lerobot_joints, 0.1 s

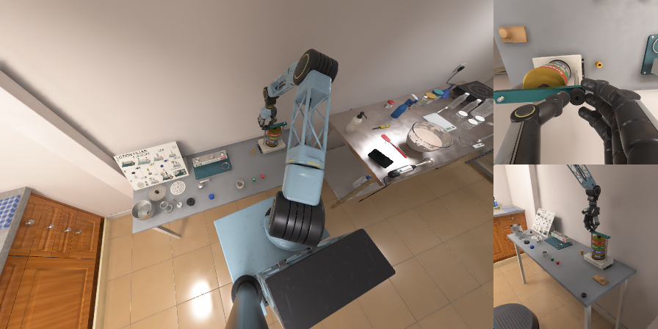R joints 37 66 22 77 -30 43 -84, 786 -321 287, 1 0 -100, 19 98 0, 25, tips 0 -23 175, 30 17 176, 0 26 178, -30 17 176. Torso joints 845. Camera 3 176 1201, 48 -20 -85, -39 -92 0
{"j1.pos": 37.1, "j2.pos": 65.5, "j3.pos": 22.1, "j4.pos": 77.2, "j5.pos": -30.1, "j6.pos": 42.6, "j7.pos": -83.6, "grip.pos": 17, "thumb_x.pos": 0.0, "thumb_y.pos": -22.5, "thumb_z.pos": 174.9, "index_x.pos": 30.3, "index_y.pos": 17.0, "index_z.pos": 176.3, "middle_x.pos": 0.0, "middle_y.pos": 26.2, "middle_z.pos": 178.4, "ring_x.pos": -30.3, "ring_y.pos": 16.7, "ring_z.pos": 176.4, "t1.pos": 845.0}

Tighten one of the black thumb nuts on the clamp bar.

{"j1.pos": 33.8, "j2.pos": 64.5, "j3.pos": 16.5, "j4.pos": 77.4, "j5.pos": -22.8, "j6.pos": 41.1, "j7.pos": -62.5, "grip.pos": 7, "thumb_x.pos": 0.0, "thumb_y.pos": -14.2, "thumb_z.pos": 172.2, "index_x.pos": 30.3, "index_y.pos": 16.3, "index_z.pos": 176.3, "middle_x.pos": 0.0, "middle_y.pos": 14.7, "middle_z.pos": 175.4, "ring_x.pos": -30.3, "ring_y.pos": 16.4, "ring_z.pos": 176.4, "t1.pos": 845.0}
